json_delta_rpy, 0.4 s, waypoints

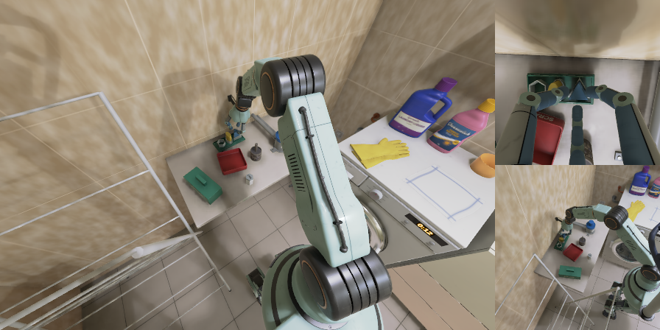R 650 -106 80, 28 10 -95, -38 -90 -21, 30, tips 0 -23 147, 20 12 146, -20 11 146. Base. Camera 37 174 667, 52 -29 -80, -49 -87 0

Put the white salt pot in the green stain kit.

{"arm": {"position": {"x": -66.4, "y": 13.6, "z": 44.3}, "rotation": {"roll": -1.9, "pitch": -0.1, "yaw": 13.4}, "grip": 0.32, "thumb": {"thumb_x": 0.0, "thumb_y": -8.0, "thumb_z": 0.0}, "index": {"index_x": 7.0, "index_y": 4.0, "index_z": 0.0}, "middle": {"middle_x": -7.0, "middle_y": 4.0, "middle_z": 0.0}}, "base": {"forward": -0.2, "left": 0.2, "turn_left": 0.0}}
